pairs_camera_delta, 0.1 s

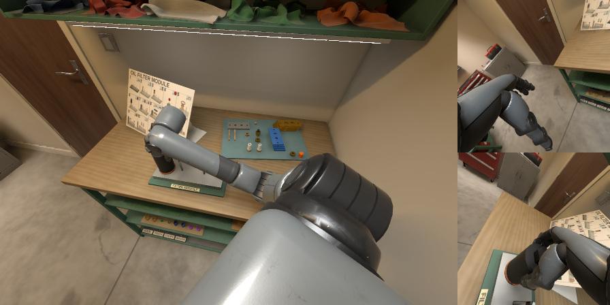R -263 7 667, 0 67 74, -82 -42 38, 58, tips 16 9 124, 27 83 125, 6 84 125, -13 40 63. L -548 212 307, 0 67 74, 74 50 -45, 96, tips 17 13 122, 29 -106 123, 6 -107 125, -18 -107 121. Base. Head -48 48. Camera 624, 0 -67 -74

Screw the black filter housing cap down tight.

R: position x=-1 y=-1 z=+1 rotation rx=+0.0 ry=+18.4 rz=+20.6 grip=-15 thumb thumb_x=+2 thumb_y=+27 thumb_z=-4 index index_x=-1 index_y=-15 index_z=-2 middle middle_x=+0 middle_y=-16 middle_z=-3 ring ring_x=+0 ring_y=+0 ring_z=-3 | L: position x=+0 y=+0 z=+0 | base forward=+0 left=+0 turn_left=+0.0
